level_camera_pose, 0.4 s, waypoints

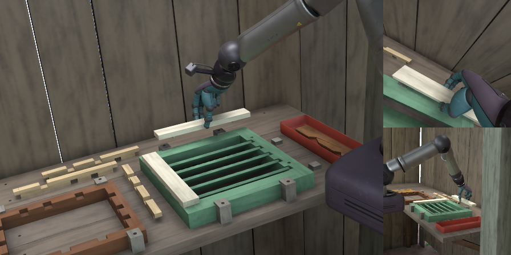R -27 589 1393, -17 98 -9, -39 2 92, 34, tips 15 22 124, 23 71 125, 5 71 125, -10 41 57, -21 40 52. Base. Camera 680, -4 40 92, 99 10 0
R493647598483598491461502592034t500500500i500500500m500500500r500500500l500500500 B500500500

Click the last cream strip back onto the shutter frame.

R493647598483598491461502592019t503531490i499484496m500484495r499502499l500502498
